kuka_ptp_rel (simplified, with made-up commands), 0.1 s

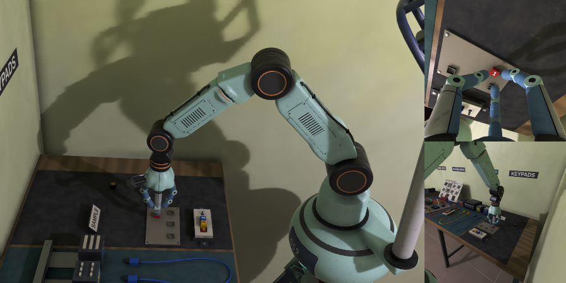R joints 26 31 99 6 42 80, 446 -227 894, 1 0 -100, -35 -94 0, 28, tips 0 -22 147, 19 11 147, -19 11 147. Torso joints 266. Base. Camera 841 827 1883, -39 -74 -55, -91 40 11

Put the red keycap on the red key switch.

PTP_REL {A1 -0.04, A2 0.25, A3 0.13, A4 0.04, A5 -0.39, A6 -0.01}
GRIP(28.0)
